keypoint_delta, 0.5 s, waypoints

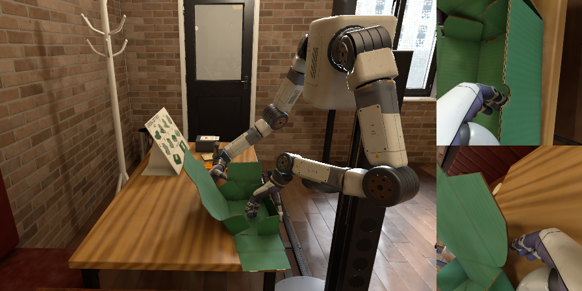R 5 549 1070, 43 14 -89, -89 26 -39, 96, tips 15 -12 123, 21 106 124, 4 106 125, -13 106 121, -28 104 102. L 175 583 897, -1 94 -35, 71 -24 -66, 96, tips 16 7 124, 21 -105 124, 4 -107 125, -12 -106 122, -29 -104 102. Base. Camera 1413, 0 33 95, 100 0 0

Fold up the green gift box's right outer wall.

R497502499500501499500501501t500502501i500500500m500500500r500500500l500500500 L499513502507490492511504491t499501500i509501501m500500500r500500500l500500500 B500500500
